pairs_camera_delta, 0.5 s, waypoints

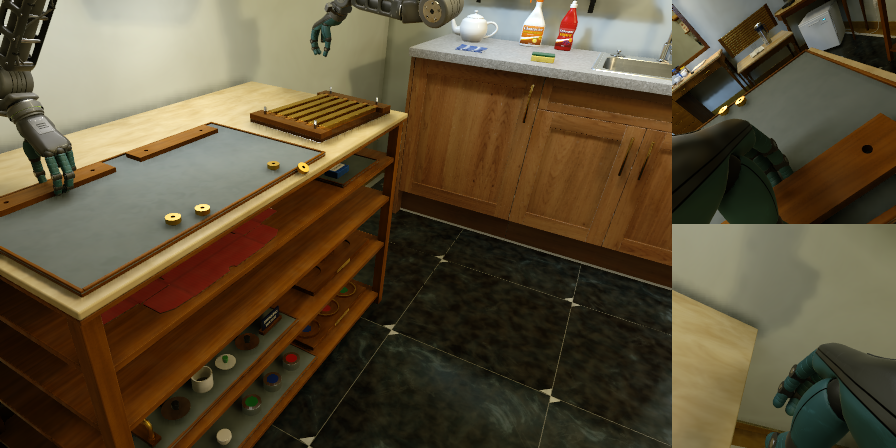R -53 -618 1710, -5 86 50, -67 -40 62, 26, tips 15 27 124, 24 67 125, 6 67 125, -10 40 66. L -586 -82 991, -4 87 48, -86 -28 43, 47, tips 15 -9 124, 24 -71 125, 6 -71 125, -10 -40 64. Base. Camera 1295, 5 -87 -50

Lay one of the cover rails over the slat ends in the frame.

R: position x=+0 y=+0 z=+0 grip=+1 index index_x=+0 index_y=+0 index_z=+0 middle middle_x=+0 middle_y=-1 middle_z=+0 ring ring_x=+0 ring_y=+0 ring_z=-1 | L: position x=+15 y=-55 z=-17 rotation rx=-0.2 ry=+2.5 rz=+1.5 grip=-16 thumb thumb_x=+1 thumb_y=-23 thumb_z=-3 index index_x=-1 index_y=+14 index_z=-3 middle middle_x=-1 middle_y=+13 middle_z=-4 ring ring_x=+0 ring_y=+0 ring_z=-5 | base forward=+0 left=+0 turn_left=+0.0
